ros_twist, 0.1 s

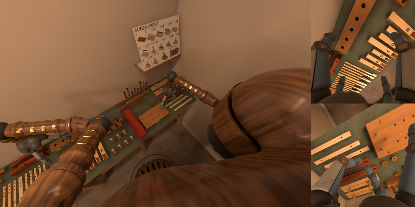R 610 -407 878, 0 1 -100, 84 54 0, 18, tips 0 -19 179, 145 0 158, 0 19 179, -145 0 158. L 536 541 980, 0 0 -100, 0 -100 0, 195, tips 0 110 179, 110 0 179, 0 -110 179, -110 0 179. Base. Head -25 56. Camera 101 -32 1716, 50 -24 -83, -42 -91 0

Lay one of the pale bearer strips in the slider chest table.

right_twist: {linear: {x: -0.029, y: -0.213, z: -0.089}, angular: {x: -0.01, y: 0.03, z: -0.50}}
right_gripper: {position: 0.018}
right_thumb: {thumb_x: 0.000, thumb_y: 0.000, thumb_z: 0.000}
right_index: {index_x: 0.000, index_y: 0.000, index_z: 0.000}
right_middle: {middle_x: 0.000, middle_y: 0.000, middle_z: 0.000}
right_ring: {ring_x: 0.000, ring_y: 0.000, ring_z: 0.000}
left_twist: {linear: {x: 0.000, y: -0.004, z: 0.002}, angular: {x: 0.00, y: 0.00, z: 0.00}}
left_gripper: {position: 0.195}
left_thumb: {thumb_x: 0.000, thumb_y: 0.000, thumb_z: 0.000}
left_index: {index_x: 0.000, index_y: 0.000, index_z: 0.000}
left_middle: {middle_x: 0.000, middle_y: 0.000, middle_z: 0.000}
left_ring: {ring_x: 0.000, ring_y: 0.000, ring_z: 0.000}
cmd_vel: {linear: {x: 0.000, y: 0.000}, angular: {z: 0.00}}
head: {pan: 0.00, tilt: 0.00}
